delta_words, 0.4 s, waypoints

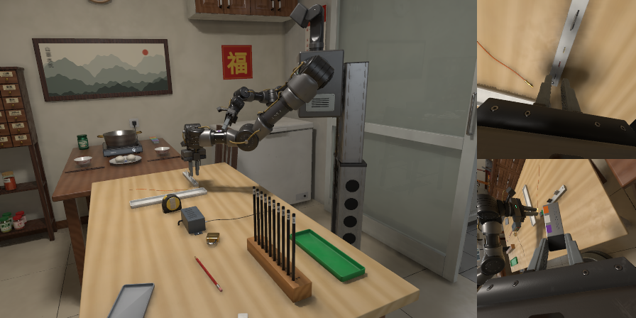R -99 294 1738, -39 64 -66, -18 64 74, 31. L -234 447 1411, -5 100 3, 88 3 47, 18. Base. Camera 1309, -1 26 96, 100 4 0

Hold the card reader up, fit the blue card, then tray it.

R right 0 close 31 L left 2 down 28 near 3 tipnear 2 cw 4 tipright 3 B500500500
